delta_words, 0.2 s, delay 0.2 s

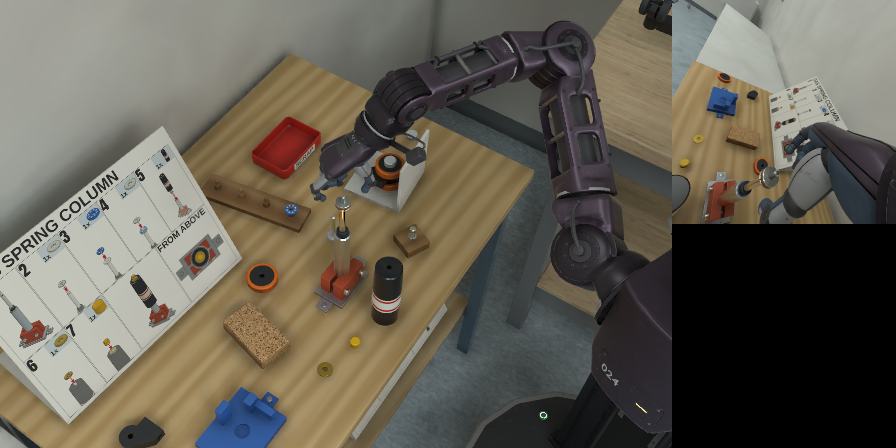R 11 1018 810, 0 100 0, -96 0 -30, 40, tips 13 2 101, 13 72 97, 5 37 63, -8 34 55, -18 33 50. Base. Camera 1283, 0 80 59, 100 0 0

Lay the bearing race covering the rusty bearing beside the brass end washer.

R left 1 down 11 close 16t500509492i501492494m501500499r500500499l500500500 B500500500
